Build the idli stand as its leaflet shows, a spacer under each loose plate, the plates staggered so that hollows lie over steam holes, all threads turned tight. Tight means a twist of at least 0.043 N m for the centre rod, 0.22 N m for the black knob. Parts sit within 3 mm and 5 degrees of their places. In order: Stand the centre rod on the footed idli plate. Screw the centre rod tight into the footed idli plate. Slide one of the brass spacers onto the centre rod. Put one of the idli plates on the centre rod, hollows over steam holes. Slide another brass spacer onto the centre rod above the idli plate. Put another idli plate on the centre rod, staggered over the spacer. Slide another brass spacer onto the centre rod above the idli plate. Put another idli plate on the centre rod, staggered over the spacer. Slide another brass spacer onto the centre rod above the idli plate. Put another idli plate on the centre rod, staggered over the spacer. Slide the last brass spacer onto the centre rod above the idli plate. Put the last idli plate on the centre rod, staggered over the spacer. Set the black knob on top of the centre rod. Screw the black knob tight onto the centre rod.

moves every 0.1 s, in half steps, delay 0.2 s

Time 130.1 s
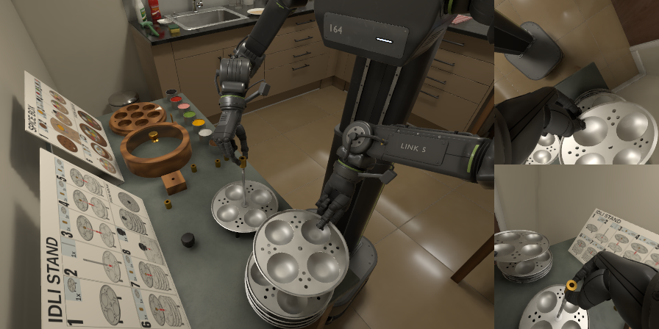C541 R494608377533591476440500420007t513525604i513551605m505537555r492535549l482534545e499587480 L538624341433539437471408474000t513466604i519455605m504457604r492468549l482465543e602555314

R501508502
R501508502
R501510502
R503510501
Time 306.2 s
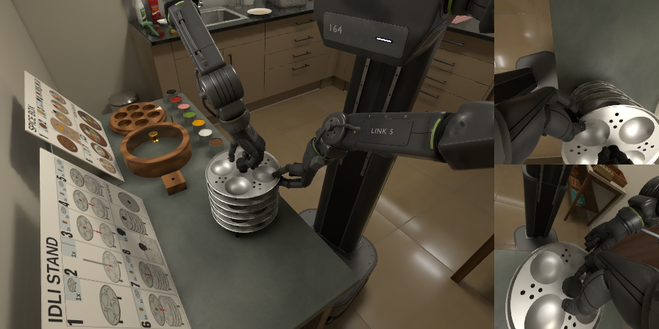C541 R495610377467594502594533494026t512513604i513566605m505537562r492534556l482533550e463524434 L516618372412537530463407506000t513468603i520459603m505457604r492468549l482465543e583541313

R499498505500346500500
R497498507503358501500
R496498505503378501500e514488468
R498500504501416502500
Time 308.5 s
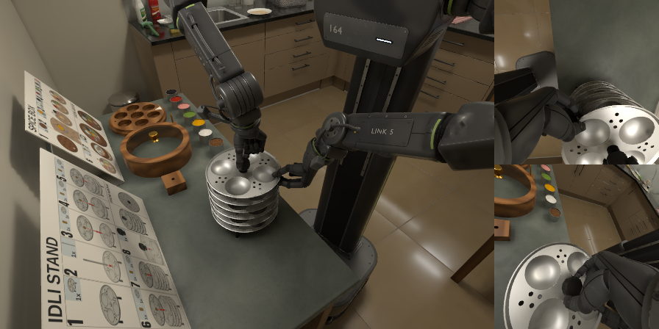C541 R495610378487595470536532587019t512518604i513561605m505537557r492534552l483533547e467523425 L516618372412537530463407506000t513468603i520459603m505457604r492468549l482465543e583541313

R505500497500650500500m500500498r500500498l500500498e483502538
R504500495499652498500
R503498493499652498500e486486534
R501498495499652498500m500501498r500501498l500501499
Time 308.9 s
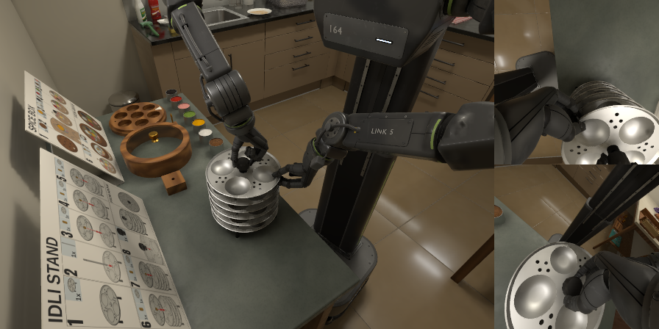C541 R495610378469594487586533539018t512518604i512561605m505537555r492534550l482533544e465524429 L516618372412537530463407506000t513468603i520459603m505457604r492468549l482465543e583541313

R500498496499654498500
R500500496499654498500e489488532
R498500497497654499500
R496498498497654499500
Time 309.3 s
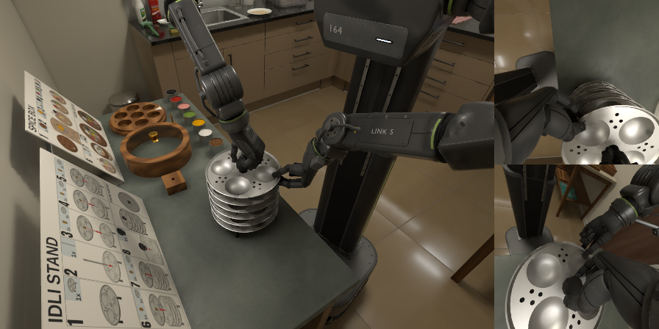C541 R495610377470594514586534462019t512518604i512562605m505538553r492534548l482534543e463522434 L516618372412537530463407506000t513468603i520459603m505457604r492468549l482465543e583541313

R497498499497654499500t502513497r499501499l500501500
R496498500497654499500
R496500500498654501500
R494498501498654501500e497538511
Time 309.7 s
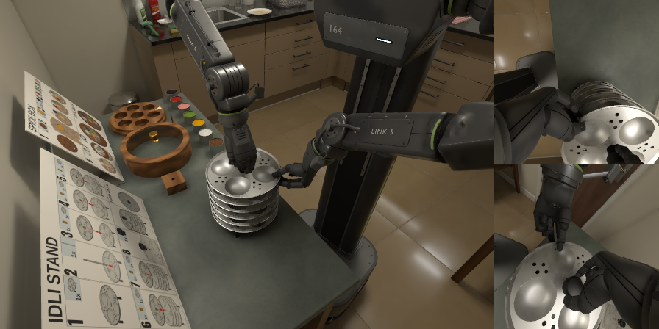C541 R495611377490594532529534410019t512518604i512562605m505538553r492535547l482535543e462521438 L516618372412537530463407506000t513468603i520459603m505457604r492468549l482465543e583541313

R495498503498654501500
R496498505498654501500e508530481
R497500507499652503500e510514466
R499500505499640503500e514490450
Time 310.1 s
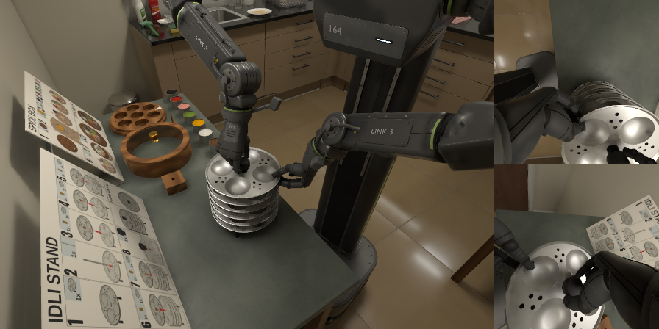C541 R495611377517594529453534419019t513518604i512562605m505538553r491535547l482535543e461527441 L516618372412537530463407506000t513468603i520459603m505457604r492468549l482465543e583541313

R500500507501620502500e515472447
R501498506501582502500
R500498504501546502500
hold
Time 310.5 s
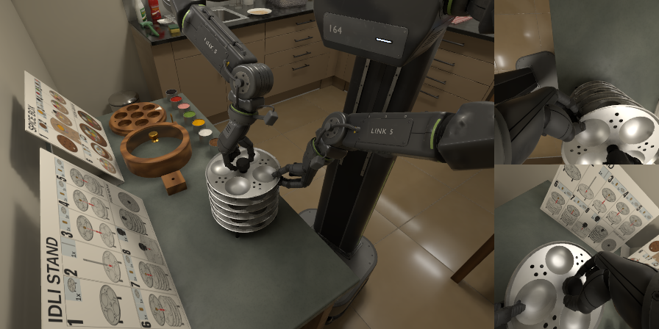C541 R495611377532594509410533472019t513518604i512561605m505538553r491535547l482535543e463527435 L516618372412537530463407506000t513468603i520458603m505457604r492468549l482465543e583541313

hold
hold
hold
Rt500510498i501488498r500501500
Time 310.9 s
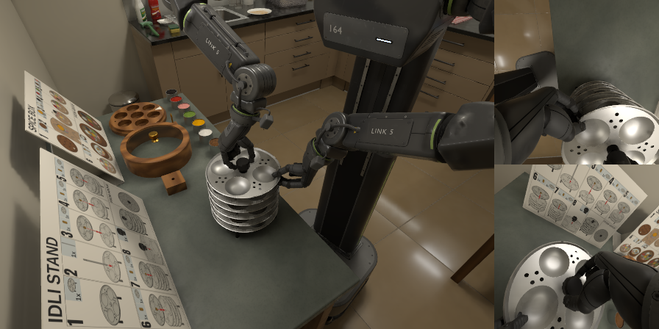C541 R494611377532595505407532484019t513518604i512561605m505538553r491535547l482535543e464525433 L516618372412537530463407506000t513468603i520458603m505457604r492468549l482465543e583541313

Rt500503500i500496500r500501500
Rt500499500i500501500r500499500
Rt500499500i500501500r500499500
Rt500499500i500502500
Rt500498500i500502500
Rt500497500i500503500
hold
Rm500499504r500500501l500499503
Rm500498506r500499505
R503498501500496500500m500499507r500499504l500498505e503496493
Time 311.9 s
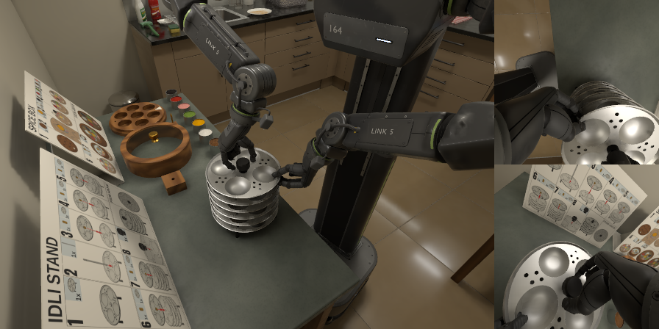C541 R494611377532595506407533484026t512514604i512566605m505538553r491535547l482535543e464525432 L516618372412537530463407506000t513468603i520458603m505457604r492468549l482465543e583541313

R503498501500472500500m500500505e500490500
R503498498500442500500t500499500m500501504r500500502l501499503
R505498497500404500500m500500502e496476512
R505500497500378500500r500500502
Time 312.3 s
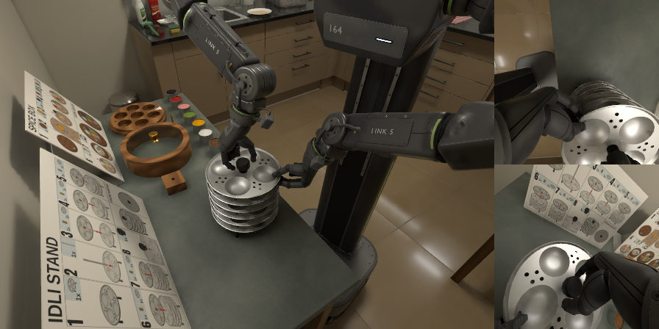C541 R495611377532595507407533481026t512513604i512566605m505536560r491534552l482533548e464524432 L516618372412537530463407506000t513468603i520458603m505457604r492468549l482465543e583541313

R505498497498360501500r500500502l500500501e492484526
R506498499498352501500e488494535
R506498499497348499500r500500502e491500531
R507498500497348499500r500500501e494508525
